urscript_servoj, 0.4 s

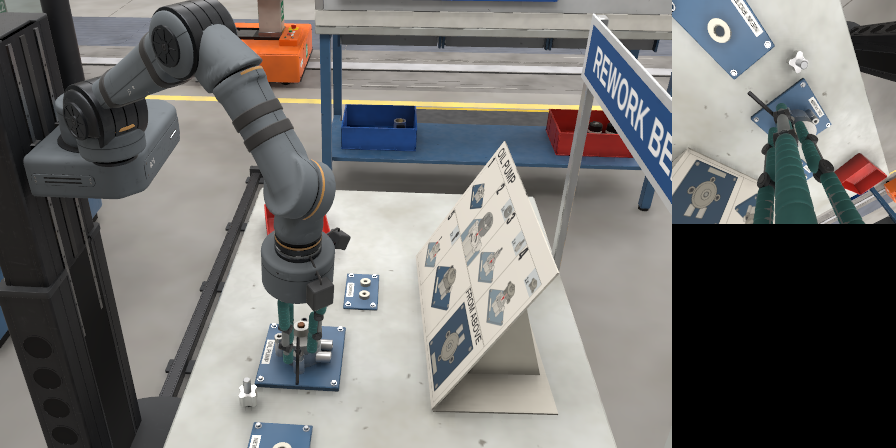R joints 59 -24 50 91 -9 55 30, 464 -331 93, -7 13 -99, -99 -13 5, 32. Torso joints 867. Camera 600 -1120 794, -8 85 -52, 100 9 -1
servoj([1.0302, -0.4244, 0.8661, 1.5918, -0.1546, 0.9549, 0.5159])
rq_move(191)
set_torso([0.867])

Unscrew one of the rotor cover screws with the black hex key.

servoj([1.0247, -0.4203, 0.8872, 1.5852, -0.1576, 0.9425, 0.5310])
rq_move(255)
